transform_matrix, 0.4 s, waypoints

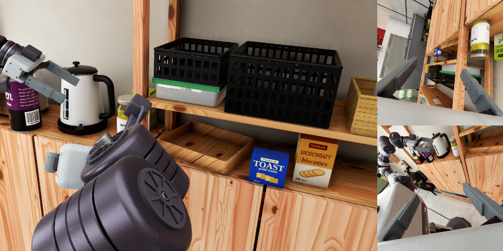R 306 -54 268, 1 90 -43, 96 -13 -25, 104. L 334 386 255, 78 -33 -53, 44 89 9, 104. Camera 221 -511 526, 43 82 -38, 90 -44 6
right matrix: 0.285 0.959 0.007 0.306 0.409 -0.128 0.903 -0.054 0.867 -0.254 -0.429 0.268; gripper: 0.104
left matrix: -0.441 0.439 0.782 0.334 0.304 0.894 -0.330 0.386 -0.844 0.092 -0.528 0.255; gripper: 0.104

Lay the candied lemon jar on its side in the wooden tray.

right matrix: 0.284 0.959 0.007 0.306 0.409 -0.127 0.904 -0.054 0.867 -0.254 -0.428 0.267
left matrix: -0.634 0.595 0.494 0.447 0.501 0.803 -0.323 0.500 -0.589 0.042 -0.807 0.229
